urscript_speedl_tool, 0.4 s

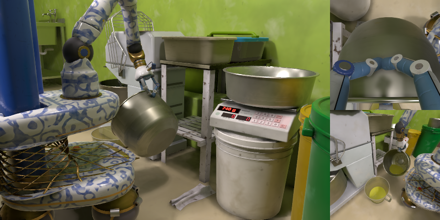R -64 288 1306, 34 87 -35, -93 25 -26, 1, tips 0 -10 143, 5 -2 139, -7 6 147. Camera 769, 0 26 96, 100 -1 0

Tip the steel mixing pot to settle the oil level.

speedl(in_tool([-0.084, 0.047, -0.111, 0.17, 0.35, -0.01]), a=5)
rq_move(234)
set_thumb([0.000, 0.000, 0.000])
set_index([0.000, 0.000, 0.000])
set_middle([0.000, 0.000, 0.000])
